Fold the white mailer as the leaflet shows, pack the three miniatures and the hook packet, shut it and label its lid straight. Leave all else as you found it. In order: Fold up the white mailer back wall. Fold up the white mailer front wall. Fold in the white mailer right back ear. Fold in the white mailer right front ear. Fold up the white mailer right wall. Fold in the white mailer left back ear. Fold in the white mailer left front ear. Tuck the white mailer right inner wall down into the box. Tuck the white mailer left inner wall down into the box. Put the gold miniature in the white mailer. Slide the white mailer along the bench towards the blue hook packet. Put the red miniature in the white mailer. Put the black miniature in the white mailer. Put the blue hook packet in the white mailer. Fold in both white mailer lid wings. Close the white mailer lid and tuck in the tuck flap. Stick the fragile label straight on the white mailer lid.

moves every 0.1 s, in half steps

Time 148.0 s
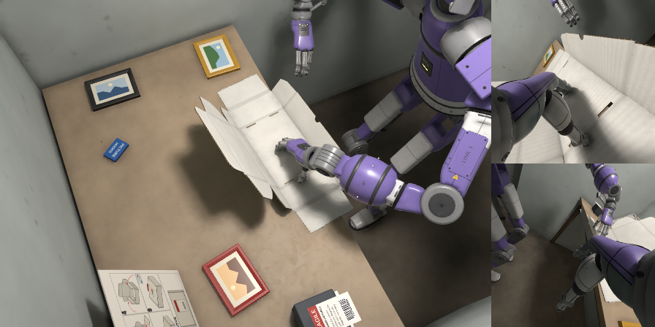C564 R545811504491599491515492401096t515488623i521602626m504607625r487607621e604745571 L538817409475596491537501407096t514510622i522390623m504394625r487393622e619758354

R398490514505488506500 Li500501500
R403492503505490506500 Li499503501
R403492490506494505500 Li499503502
R407494474509498504500 Li499504502
R413496460509500504500
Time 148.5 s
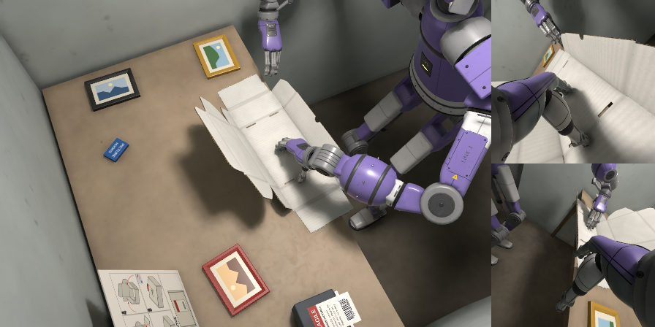C564 R522809503488599496521498402096t515488623i521602626m504607625r487607621e579744567 L538817409475596491537501407096t514510622i521393624m504394625r487393622e619758354

R411496452508502506500
R411496449508502506500 Li500503501
R409494448510502507500
R409494448510502507500 Li500503501
R412496447509502504500
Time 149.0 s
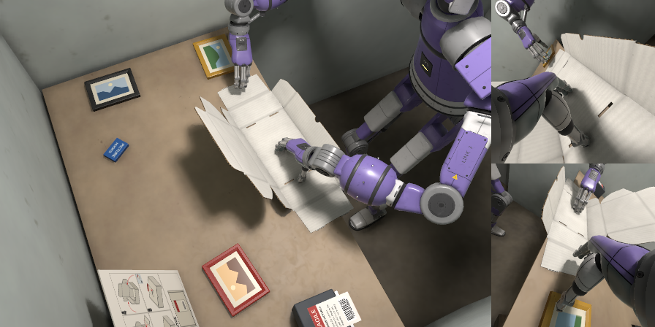C564 R497808491484599505520508402096t515488623i521602626m504607625r487607621e560755548 L538817409475596491537501407096t514511622i521394624m504394625r487393622e619758354

R412496447509502504500
R420502453506502505500
R434510461504500505500
R451518471
R466524479
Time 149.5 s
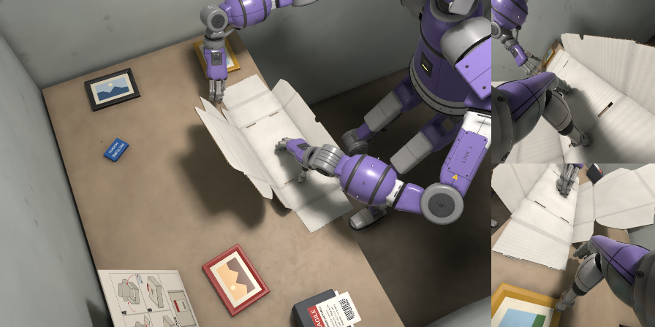C564 R478810479482598510519513403096t515488623i521602626m504607625r487607621e545755526 L538817409475596491537501407096t514511622i521394624m504394625r487393622e619758354

R480530487
R491530496 Li501503501
R506522505500502500500
R519510512
R524502515500504500500
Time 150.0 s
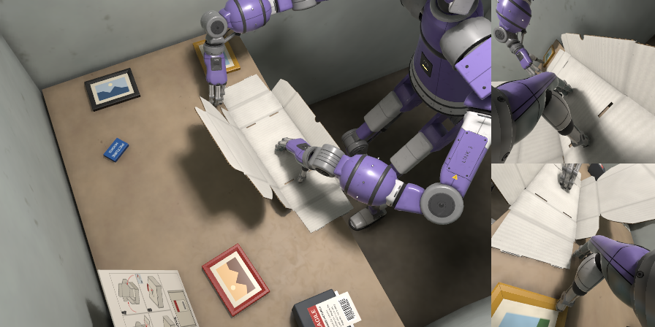C564 R478815480482598510518513402096t515488623i521602625m504607625r487607621e545757524 L538817409475596492537501407096t514511622i521394624m504394625r487393622e619758354

R527502517500508500500i500505498
R527502517500508500500 Li500504501
R524502518500508500500i502506498
R524502518500508500500 Li499505501
R527502517500508500500i503505498 Li499505501
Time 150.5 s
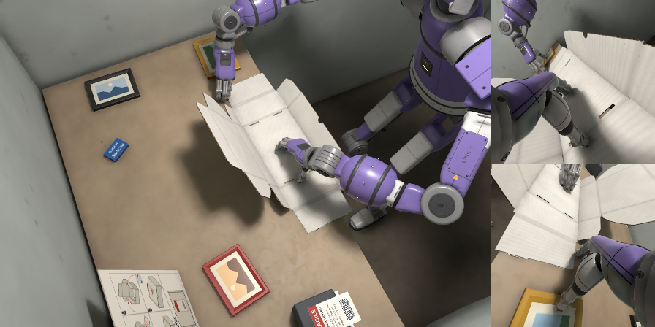C564 R485815484482598511509513401096t515488623i520606624m504607625r487607621e552759534 L538817409475596492536502407096t514511622i522396624m504394625r487393622e619758354

R528502516501508498500i503503499 Li499507502
R527504517501506498500 Li499507502
R520504513501504498500i502502499 Li499508502
Li499510503
R496498499i502501500 Li499509502
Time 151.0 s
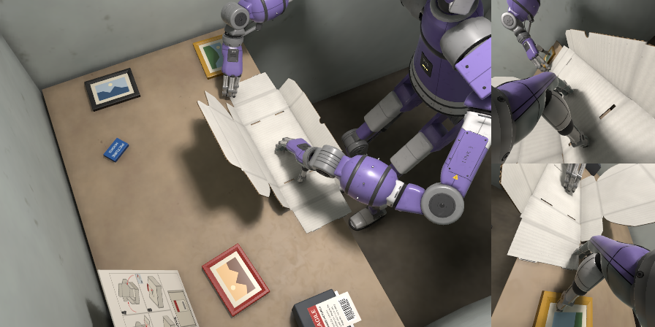C564 R490815487483598512504513401096t515488623i521607624m503607625r487607621e557759541 L538817409474596493536503407096t514511622i521398625m504394625r487393622e619758354

R488490496500500500500m501499500 L501514498i499509502
R476486485493500500500i501501500 L501516498
R462486474481500498500i499500500 L501518498
R453492465472498497500i498499500 Li500509502
R449498462467498498500 L502520497
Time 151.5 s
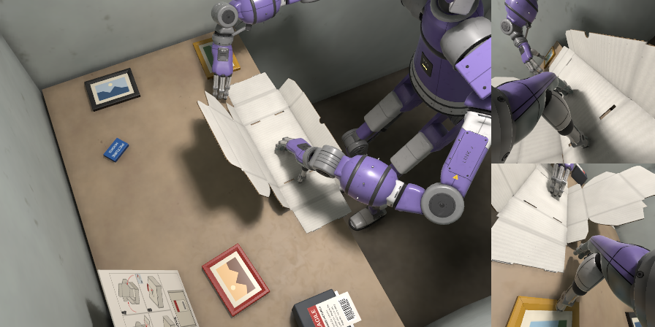C564 R481812481484599496505497400096t515488623i521606624m504606625r487607621e553759534 L538817409474596493536503407096t514512622i520399625m504394625r487393622e619758354

R459498467474500498500
R484500485490500500500 Li500509502
hold
hold
hold
Li501509502
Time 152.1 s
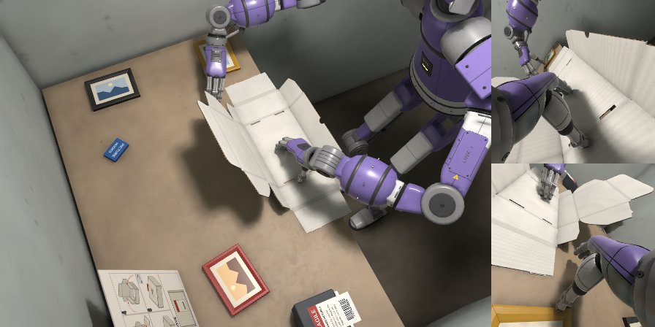C564 R478812478484598488505489401096t515488623i521606624m504606625r487607621e550760528 L538817409474596493536503407096t514512622i521399626m504394625r487393622e619758354

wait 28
Li501509502
hold
R504500505512498501500
R510500513528494503500 L502518497
R514504515532492504500 L502514497
R515510514528492503500 L502512497
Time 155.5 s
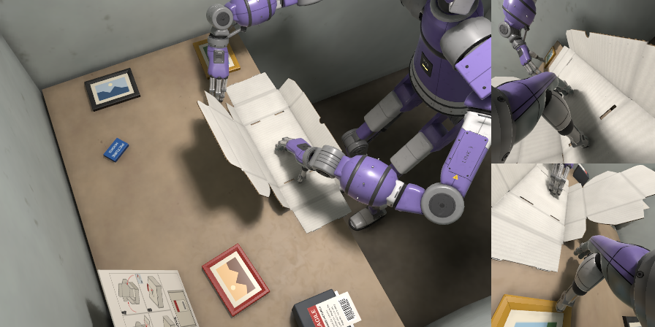C564 R479812480483598501508502400096t515488623i521606624m504606625r487607621e550758531 L538817409474596493536503407096t514512622i521399626m504394625r487393622e619758354

R512518511519496502500 L504510498
R510522507 L504508498
R512518507501500498500
R518508509
R522504511501502498500 L503508500
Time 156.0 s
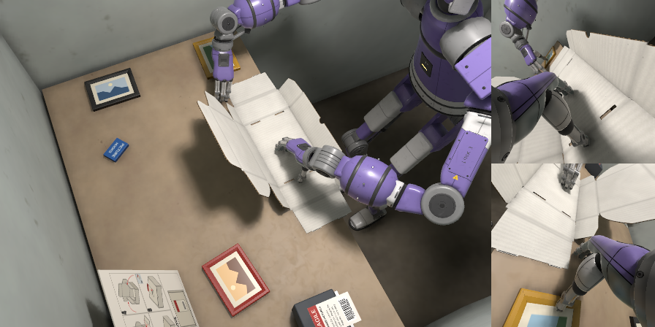C564 R483816483482598511511513401096t515488623i521606624m503607625r487607621e551759533 L538817409474596493536503407096t515510622i521401626m504394625r487393622e619758353

R522504514501504498500
R522504514500506500500
R522504514500506500500i501499501 Li500506501
R523504512501506498500i502498501m501499500 Li500505501
R522504514501506498500
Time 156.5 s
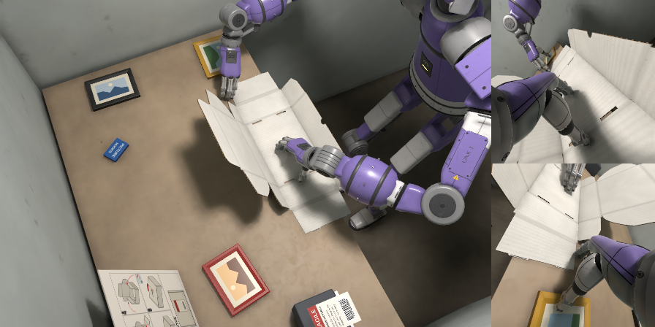C564 R488815486482598512506513401096t515488623i519608623m504607625r487607621e557759540 L538817409474596494536504407096t516510622i522403627m504394625r487393622e619758353

R516504509501504498500i503497501
Ri503496501 Li499504500
R498498499i504496502 L500512497i499503500
R491490496 L500514497i498502500
R478486486494498498500i503496501 L501516496
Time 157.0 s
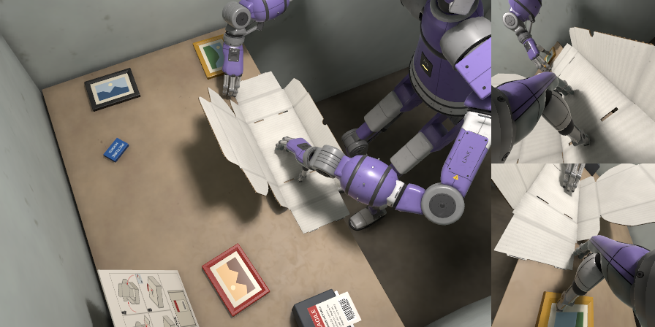C564 R491815488483598512503513401096t515488623i522606624m504606625r487607621e557759542 L538817409474596494536503407096t516509623i522403626m504394625r487393622e619758353

R462486474481498498500i500499500 L501518496i498503501
R451492466471500499500i498502499 L501520496
R445496459467500498500 L500522497
R460498470476500499500 L500524497i499504501
R481500486 Li500503500
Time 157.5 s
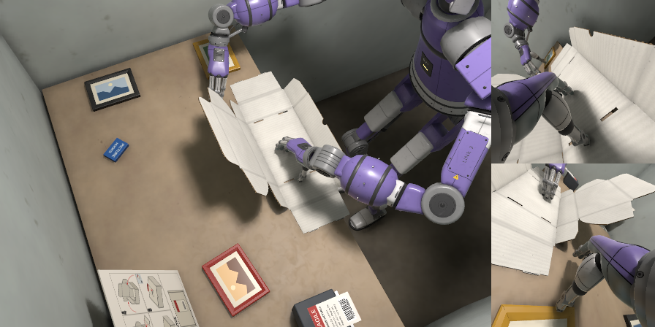C564 R479812478484598489504490401096t515488623i521602625m505606625r487607621e551760530 L538817409474596493536503407096t516510623i520403627m504394625r487393622e619758354

L501524496i500502500
R498502499500500500500
Li500501500
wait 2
Li500502501
hold
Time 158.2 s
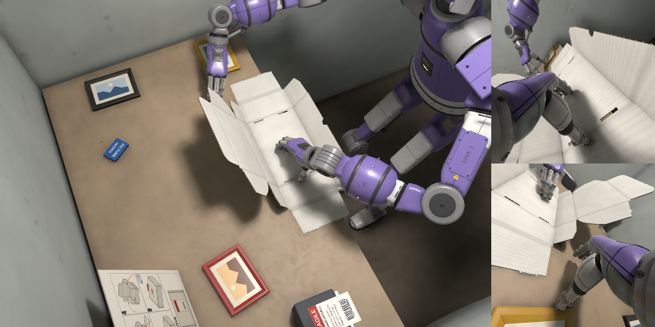C564 R479812478484598488504489401096t515488623i521602625m505606625r487607621e551760530 L538817409474596493536503407096t516510623i520403626m504394625r487393622e619758354

Li500503501
hold
Li500502500
Li500501500
hold
Li500503501
hold
Li501502500
Li501500499
Li501499500
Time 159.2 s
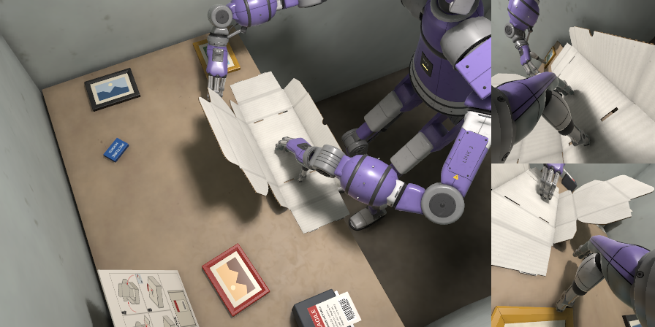C564 R479812478484598489504489401096t515488623i521602625m505606625r487607621e551760530 L538817409474596493536503407096t516509623i521403626m504394625r487393622e619758354

hold
hold
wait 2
Li501499499
Li501498499
Li501497499
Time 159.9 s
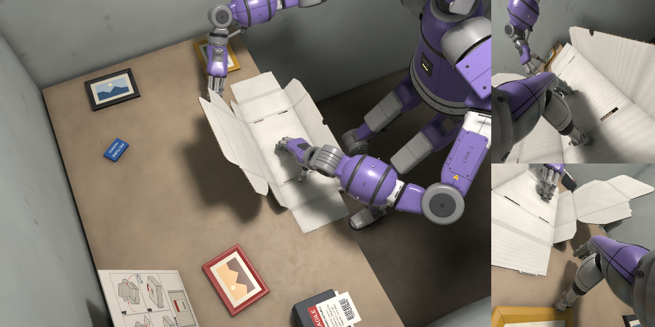C564 R479812478484598489504489401096t515488623i521602625m505606625r487607621e551760530 L538817409474596493536503407096t516509623i521402626m504394625r487393622e619758354

hold
hold
Li500499500
hold
Li501500500
Li500501500
hold
Li500503501
hold
Li501503501
Li501501500
hold
hold
Li501503501
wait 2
Li501502500
Li501501500
Li501502500
Li501501500
hold
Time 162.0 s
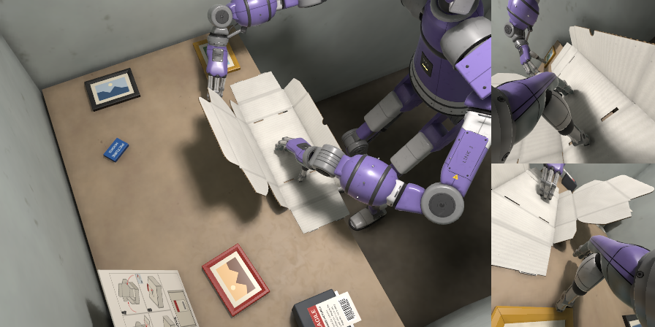C564 R479812478484598488504489401096t515488623i521602625m505606625r487607621e551760530 L538817409474596493537503407096t516510622i521401626m504394625r487393622e619758354

Li501502501
Li501503501
Li501504501
hold
hold
Li501504501
hold
Li501505501
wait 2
R513508465501484506500 Li501505501
R529512437503468512500
R547508457502470517500 Li501506501
R562502494499478522500
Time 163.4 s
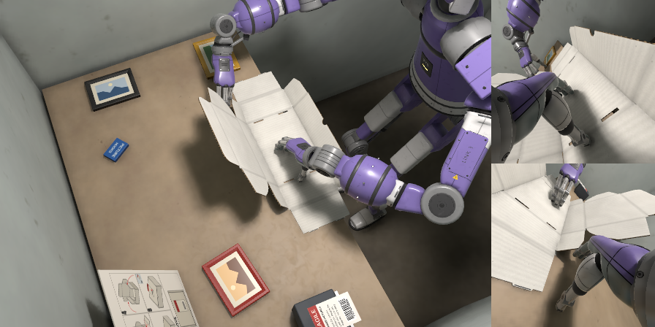C564 R484813470478597487521491403096t515488623i520602625m505606625r487607621e553763529 L538817409474596493537503407096t516510622i521402626m504394625r487393622e619758354

R569492511494482528500i501505498e562508581
R567480507492482534500 Li500507502
R563478492493484530500i501506498
R564482478496488519500i501507498
R562492467498494509500i500504499m500501500 Li501506501
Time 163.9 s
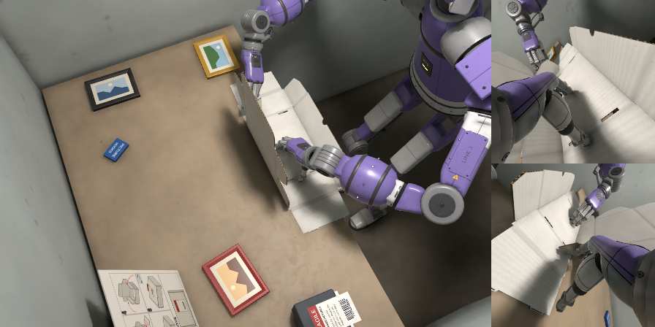C564 R502808469456587478537495407096t515488623i521606624m504605625r487607621e568763547 L538817410474596493536503407096t516510622i521403627m504394625r487393622e619758354

R554502458500498503500i499500500m500502500 Li501505501
R542512447i500498501 Li501504501
R530516440i500499500m500503500
R509516442m500501500 Li501503500
R494516451m500499500r500503500 Li501502500
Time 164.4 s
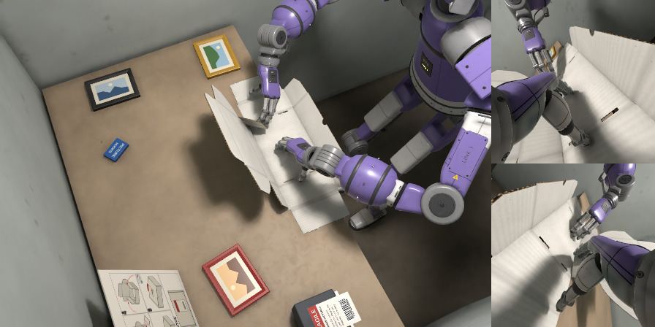C564 R512811455455587478538496407096t515488623i521605624m504607626r487605622e569769542 L538817409474596493537503407096t516510622i521402626m504394625r487393622e619758354

R487514463m500499500 Li501502500
R486512472 Li501504501
R489508484r500501499
Li501505501
Li501504501
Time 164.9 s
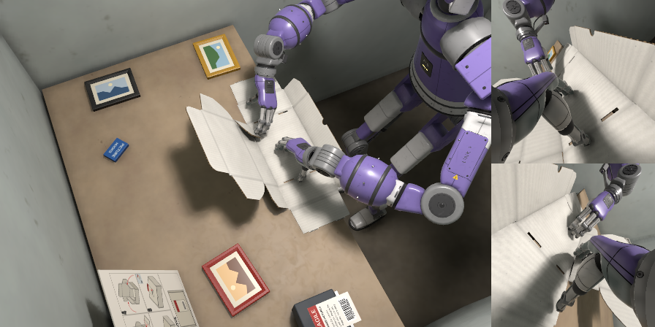C564 R510813449455587477538495408096t515488623i521606624m504606625r488607621e567771536 L538817409474596493537503407096t516510622i521402626m504394625r487393622e619758354

hold
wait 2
Li501503501
R496502499r500500501
Li501502500
Rr500499500
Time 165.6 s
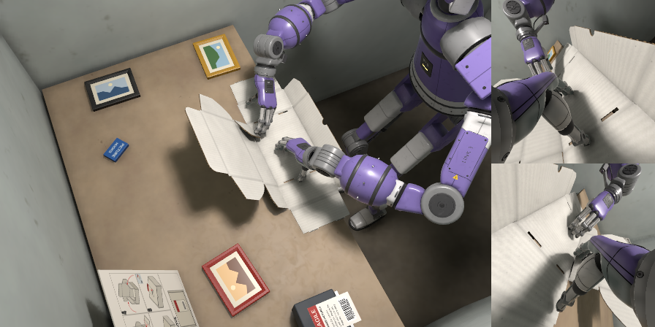C564 R510813449455587477538495408096t515488623i521606624m504606625r488608622e567771536 L538817409474596493537503407096t516510622i521402626m504394625r487393622e619758354

R498504499500500500500 Li501501500
Rr499499500
R498502499
Li501502500
hold
Li501503501
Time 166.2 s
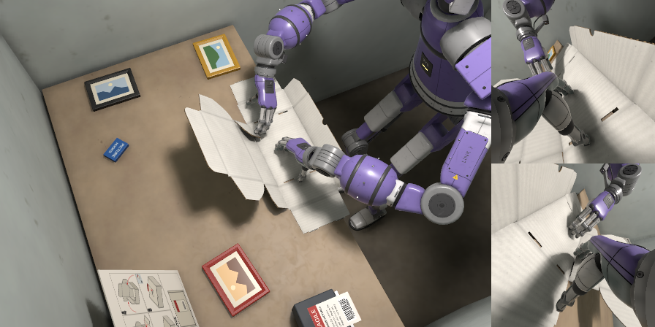C564 R510813449455586477538495408096t515488623i521606624m504606625r487607622e567771536 L538817409474596493537503407096t516510622i521401625m504394625r487393622e619758354

hold
Li501504501
Li501505501
hold
Rr500499500
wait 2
Li501505501
Rr501500500
Li501506501
Rr500501500
Rr500501500
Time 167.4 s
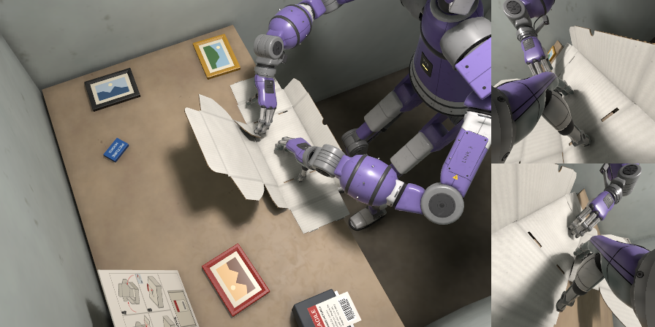C564 R510813449455586477538495408096t515488623i521606624m504606625r488606622e567771536 L538817409474596493537503407096t516510622i521402626m504394625r487393622e619758354

R504494518
R512486541 Li501507502
R508484553
R498486553
R482486551 Li501506501
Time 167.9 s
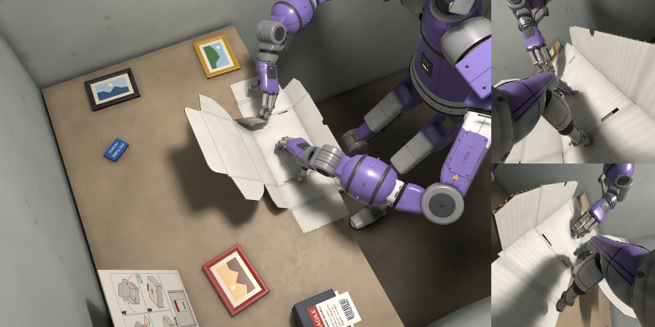C564 R511809461455586477538495408096t515488623i521606624m504606625r488607622e570766546 L538817410474596493537503407096t516510622i521402627m504394625r487393622e619758354

R469490549 Li501505501
R486498559500506490500
R514504572502516481500 Li501504501
R536508579501520476500
R548510583501520471500e545458556
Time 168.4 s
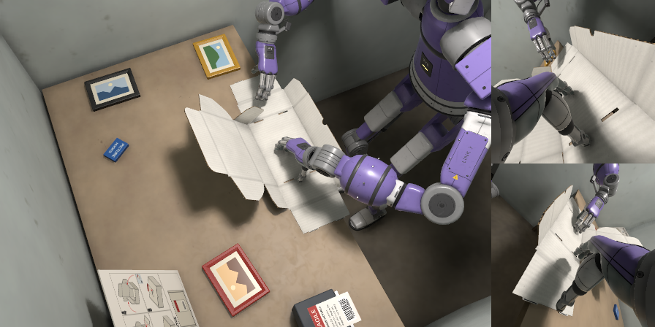C564 R513809478464591481528491404096t515488623i521606624m504606625r488607622e575757557 L538817409474596493537503407096t516510622i521402626m504394625r487393622e619758354

R554512585501520471500 Li501503500
R555512581503520472500 Li501502500
R565510573503518475500
R576506559504512481500 Li500505501
R587504550505506484500
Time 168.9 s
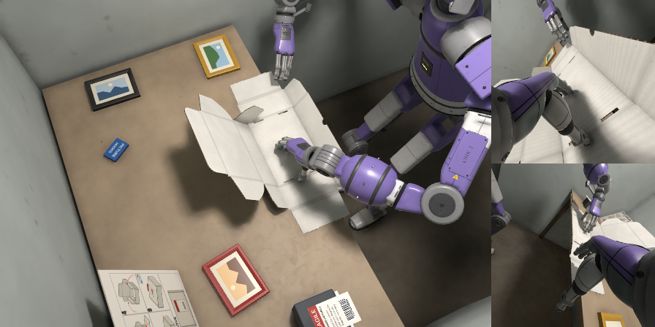C564 R534811500484598488509489401096t515488623i521606624m504606625r488607622e590745570 L538817409474596493537503407096t516510622i521402626m504394625r487393622e619758354

R591504542506504485500
R579506514507496488500 Li501506502
R559512477506484492500
R523520452502480494500 Li501504501
R481526448500484497500 Li501502500
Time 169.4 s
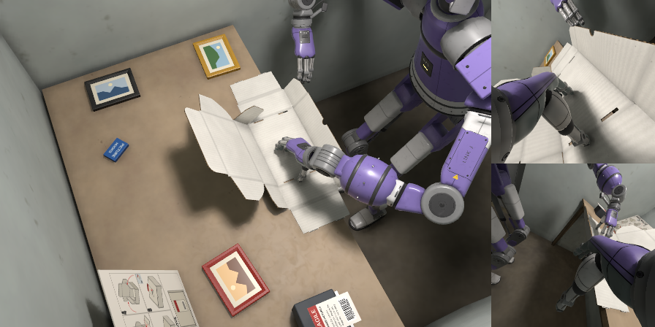C564 R549814497493599490518491402096t515488623i521606624m504606625r488607622e596742572 L538817409474596493537503407096t516510622i520402627m504394625r487393622e619758354

R457522453498484499500 Li501501500
R447510458498484499500 Li501501500
R447490461500484500500r499500500
R450472460503484502500
R455468454503486502500 Li501501500
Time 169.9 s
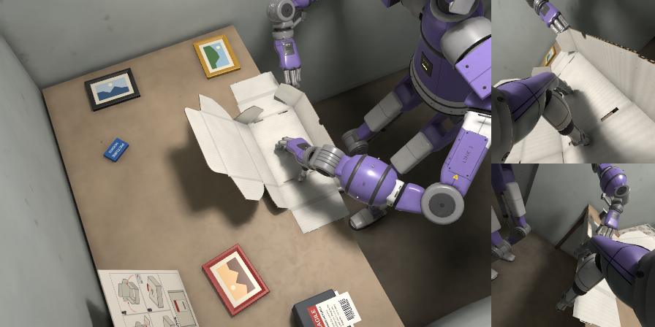C564 R537814487494599490531492405096t515488623i521606624m504606625r488607622e579749564 L538817409474596493537503407096t516510622i521401626m504394625r487393622e619758354

R463470445504490501500
R469476437504494501500
R474480434
R490490433502500501500 Li502502501
R506500432 Li502503501
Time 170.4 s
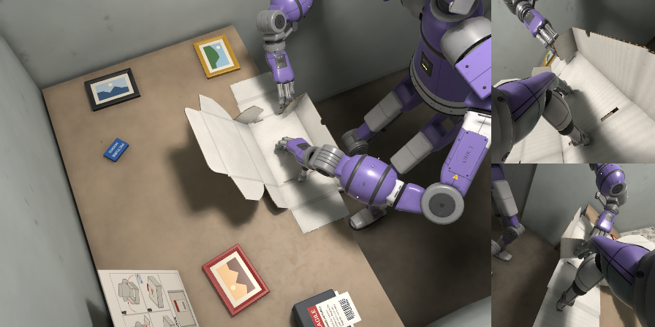C564 R530808469493600493536496407096t515488623i521604624m504606626r487607622e568758552 L538817409474596493537503407096t516510622i521401626m504394625r487393622e619758354

R521510446
R530516463i500502500 Li501504501
R531518478500500500500i500503500 Li501503501
R527516487
R518512493
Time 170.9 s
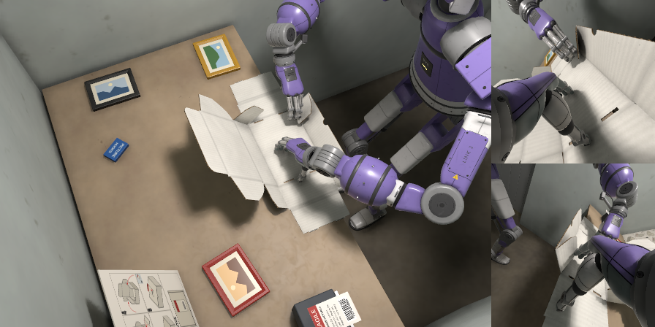C564 R538811462493600493536496407096t515488623i521605624m504606626r487607622e569763547 L538817409474596493537503407096t516510622i521402626m504394625r487393622e619758354

hold
Ri501502499 Li501502500
hold
Li501501500
hold
Ri501504498
Ri501505498 Li501502500
hold
Ri501506498 Li501503501
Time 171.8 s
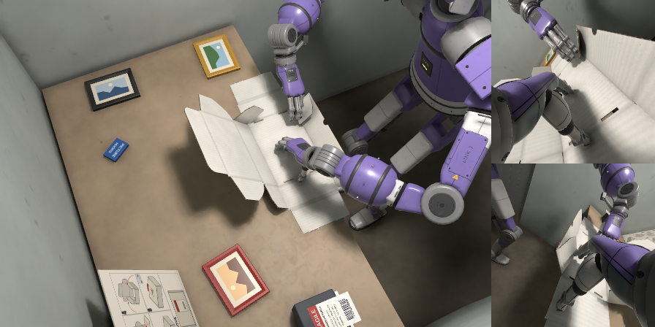C564 R538812462493600493536496407096t515488623i521604625m504606626r487607622e569764547 L538817409474596493537503407096t516510622i521401625m504394625r487393622e619758354

Li501504501
hold
Li501505501
hold
Li500506501
Ri500499500 Li500506502
Li500507502
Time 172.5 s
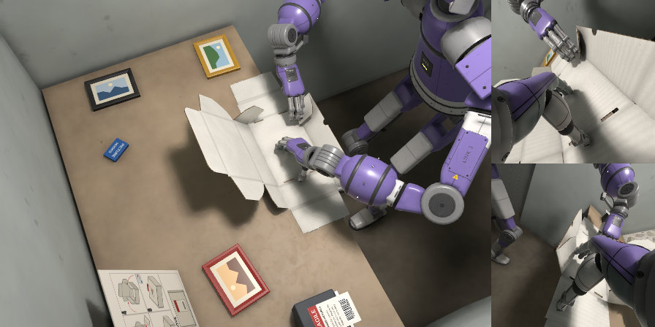C564 R538812462493600493536496407096t515488623i521608623m504606626r487607622e569764547 L538817409474596493537503407096t516510622i520402626m504394625r487393622e619758354

Ri500498501
Ri500498501 Li501506501
hold
Ri500498501 Li501505501
hold
Li501504501
Ri500498500
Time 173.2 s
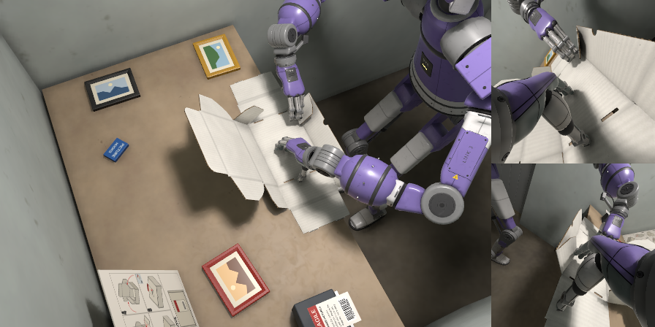C564 R538812462493600493536496407096t515488623i521606624m504606626r487607622e569764547 L538817409474596493537503407096t516510622i520402626m504394625r487393622e619758354

Ri500499500
Li501503500
hold
Ri501505498
Ri501506498 Li501505502
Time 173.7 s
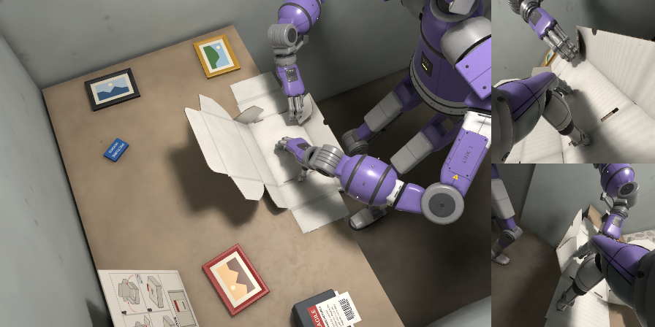C564 R538812462493600493536496407096t515488623i521601626m504606626r487607622e569764547 L538817409474596493537503407096t516510622i521402626m504394625r487393622e619758354

Ri501507498 Li501506502
Ri501507498 Li501505501
Li502503500
Ri500502499 Li502502500
hold
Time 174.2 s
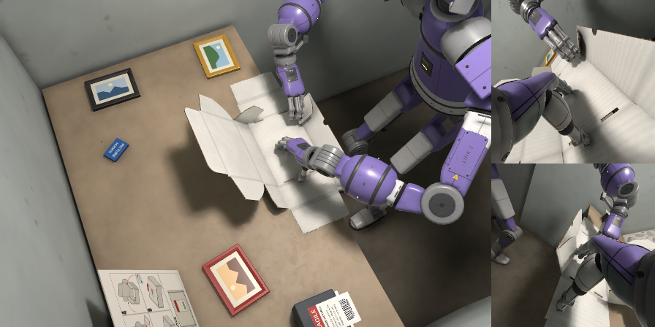C564 R538812462493600493536496407096t515488623i521607624m504606626r487607622e569764547 L538817409474596493537503407096t516510622i521402626m504394625r487393622e619758354

Li501504501
Li501505501
Li501505502
hold
Ri501502499 Li501503500
Li501501500
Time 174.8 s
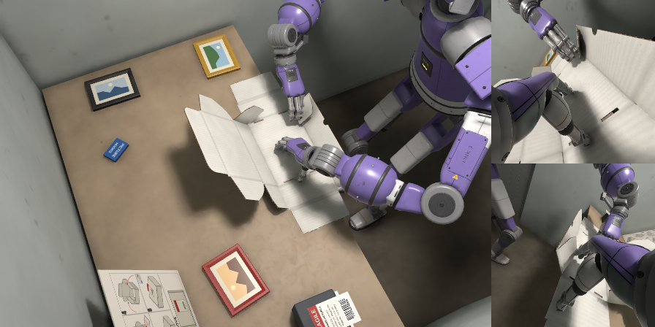C564 R538812462493600493536496407096t515488623i521605624m504606626r487607622e569764547 L537817409474596492537503407096t516510622i521403627m504394625r487393622e619758354

Li501499499
Li502497499
Li502495498
Ri500505498 Li502494498
Li502492497
Li502491497
Li502490497
Li502490496
Li501490496
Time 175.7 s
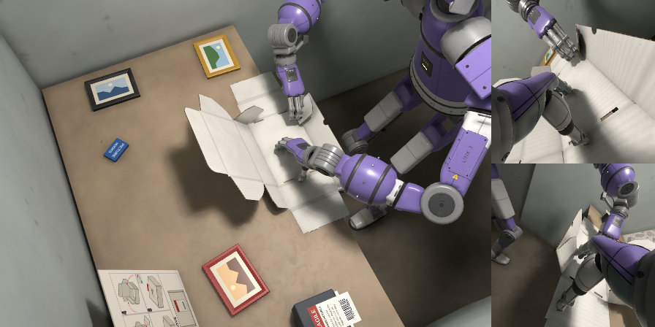C564 R538812462493600493536496407096t515488623i521606624m504606626r487607622e569764547 L538817409475596491537501407096t516509623i522395625m504394625r487393622e619758354

hold
hold
Ri501504499
hold
hold
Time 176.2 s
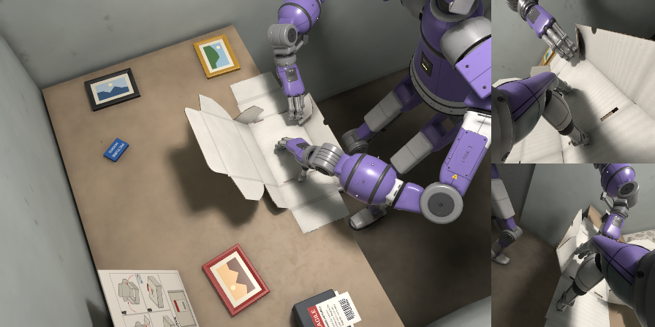C564 R538812462493600493536496407096t515488623i521609623m504606626r487607622e569764547 L538817409475596491537501407096t516509622i522395624m504394625r487393622e619758354

Ri501501500 Li500494497
Ri500499500
hold
Ri500499501
hold
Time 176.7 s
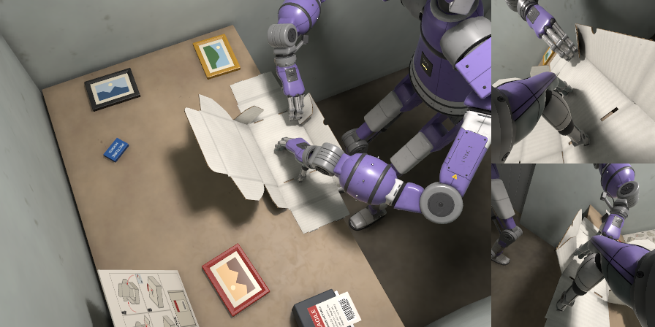C564 R538812462493600493536496407096t515488623i521606624m504606626r487607622e569764547 L538817409475596491537501407096t516509622i521394624m504394625r487393622e619758354

hold
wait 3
Li500495498
Ri501500500
hold
Ri500499501
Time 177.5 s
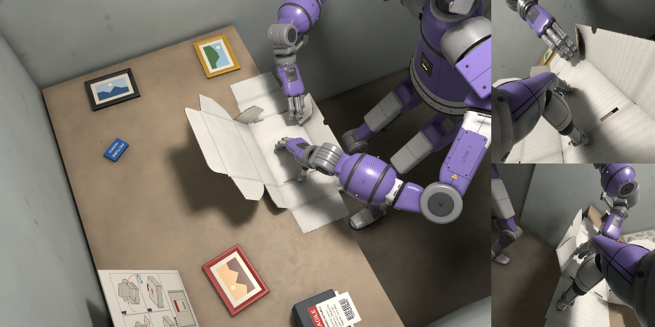C564 R538812462493600493536496407096t515488623i521607624m504606626r487607622e569764547 L538817409475596490537500407096t516510622i521391623m504394625r487393622e618758354

Li500499500
hold
Li500501500
Li500502501m501500500
Li500503501
Ri500502499
